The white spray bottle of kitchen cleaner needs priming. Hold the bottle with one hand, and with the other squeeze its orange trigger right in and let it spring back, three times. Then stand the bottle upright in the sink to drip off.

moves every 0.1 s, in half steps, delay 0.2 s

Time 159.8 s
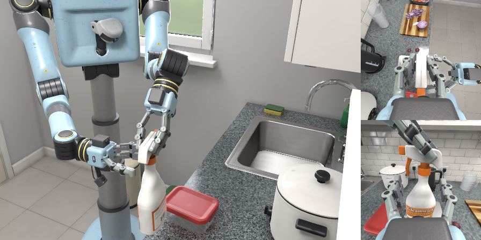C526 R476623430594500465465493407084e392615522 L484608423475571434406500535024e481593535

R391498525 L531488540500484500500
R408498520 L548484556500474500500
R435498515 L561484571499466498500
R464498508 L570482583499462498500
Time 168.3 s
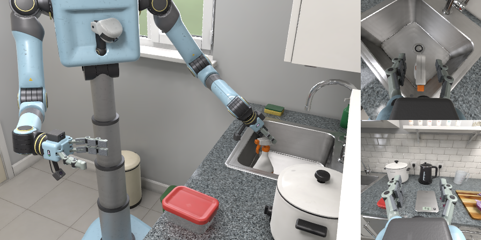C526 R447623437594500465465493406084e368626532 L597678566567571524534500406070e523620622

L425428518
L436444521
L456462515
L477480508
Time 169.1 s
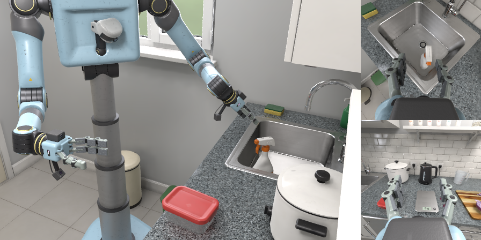C526 R447623437594500465465493406084e368626532 L577658569567571523533500406070e522617633

hold
hold
L501500502
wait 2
L500500500
hold
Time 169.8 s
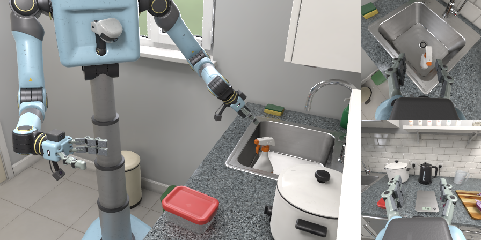C526 R447623437594500465465493406084e368626532 L577659569567571524534500406070e522617633

hold
hold
hold
hold
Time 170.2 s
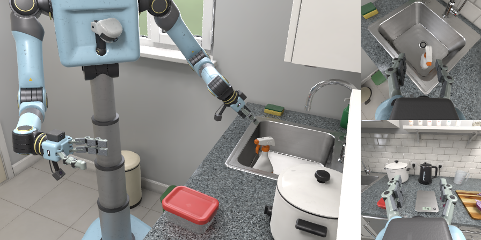C526 R447623437594500465465493406084e368626532 L577659569567571524534500406070e522617633

hold
hold
hold
hold
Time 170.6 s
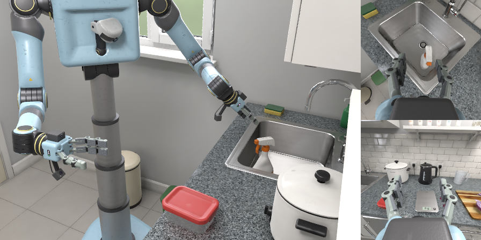C526 R447623437594500465465493406084e368626532 L577659569567571524534500406070e522617633

done
